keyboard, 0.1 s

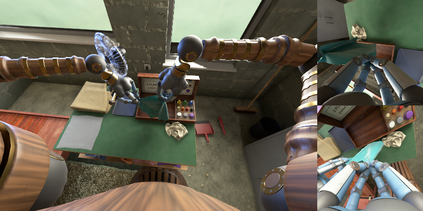R 33 516 379, -25 97 2, 21 8 -98, 0, tips 0 -9 179, 10 -1 182, 1 8 179, -12 4 179. L -131 596 409, 49 87 -7, -70 34 -63, 0, tips 0 9 182, 12 2 183, -2 -9 183, -14 -3 181. Camera 1708, 0 85 53, 100 0 0

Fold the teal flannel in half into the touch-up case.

R> d4 f4 w3 q2 index -1 0 -1 ring 1 0 -1 L> d1 r3 w2 j2
